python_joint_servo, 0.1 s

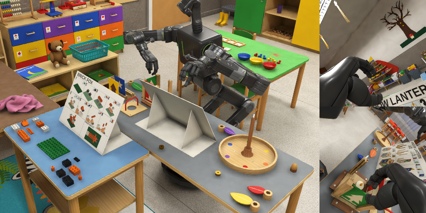R joints 92 33 -69 114 106 -69 -28, 379 8 913, 3 9 -100, -28 96 8, 18, tips 15 30 125, 24 64 126, 7 63 125, -10 40 66, -21 39 60. L joints 144 104 -108 140 24 -72 64, 442 475 1072, 67 37 -64, -56 -31 -77, 46, tips 15 -16 124, 24 -77 125, 6 -77 125, -10 -41 66, -22 -39 60. Torso joints 171. Base. Camera 1268 1744 1812, -41 -76 -51, -88 47 2
right.servo_j([1.606, 0.578, -1.198, 1.995, 1.849, -1.209, -0.481])
right.gripper.move(0.018)
right.move_thumb(0.015, 0.030, 0.125)
right.move_index(0.024, 0.064, 0.126)
right.move_middle(0.007, 0.063, 0.125)
right.move_ring(-0.010, 0.040, 0.066)
right.move_little(-0.021, 0.039, 0.060)
left.servo_j([2.513, 1.815, -1.881, 2.443, 0.426, -1.263, 1.124])
left.gripper.move(0.046)
left.move_thumb(0.015, -0.016, 0.124)
left.move_index(0.024, -0.077, 0.125)
left.move_middle(0.006, -0.077, 0.125)
left.move_ring(-0.010, -0.041, 0.066)
left.move_little(-0.022, -0.039, 0.060)
torso.move(0.171)
base.move(0.000, 0.000, 0.000)

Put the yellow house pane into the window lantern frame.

right.servo_j([1.619, 0.587, -1.195, 1.994, 1.838, -1.204, -0.439])
right.move_thumb(0.015, 0.031, 0.124)
right.move_index(0.024, 0.063, 0.125)
right.move_little(-0.021, 0.040, 0.059)
left.move_index(0.024, -0.078, 0.125)
left.move_middle(0.006, -0.078, 0.125)
left.move_little(-0.021, -0.039, 0.059)
